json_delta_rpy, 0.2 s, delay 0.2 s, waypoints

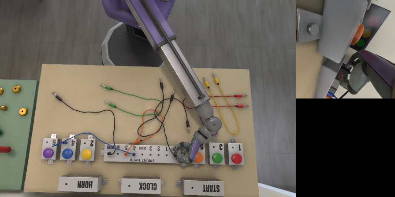R 693 506 58, 50 -81 -30, 85 53 -3, 0, tips 16 34 104, 19 61 104, 7 33 70, -7 29 64, -17 31 56. Base. Camera 718 388 1120, -21 -9 -97, -38 92 0

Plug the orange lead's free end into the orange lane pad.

{"arm": {"position": {"x": -16.0, "y": 26.1, "z": 20.8}, "rotation": {"roll": 0.0, "pitch": 0.1, "yaw": 0.0}, "grip": 0.08, "thumb": {"thumb_x": 1.0, "thumb_y": -5.1, "thumb_z": -0.1}, "index": {"index_x": -0.8, "index_y": 5.9, "index_z": 1.6}, "middle": {"middle_x": 0.0, "middle_y": 2.2, "middle_z": 15.2}, "ring": {"ring_x": -1.7, "ring_y": 1.4, "ring_z": 12.3}, "little": {"little_x": 0.2, "little_y": -0.4, "little_z": 10.0}}}
